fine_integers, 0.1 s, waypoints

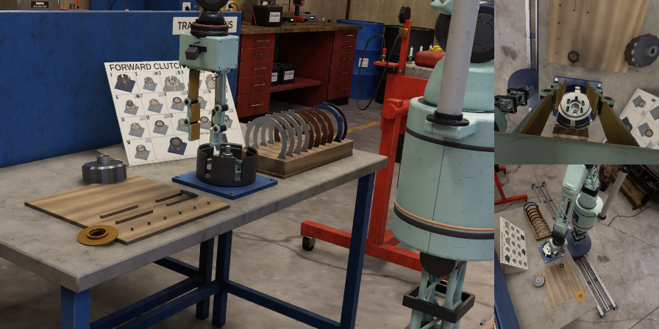R 520 363 143, 0 -3 -100, 100 0 0, 55. Camera -522 1673 535, 55 -79 -27, -81 -59 8
52005,36335,14334,22051,22051,-351,5515

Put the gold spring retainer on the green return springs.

50838,44033,13719,22210,22240,-51,5514
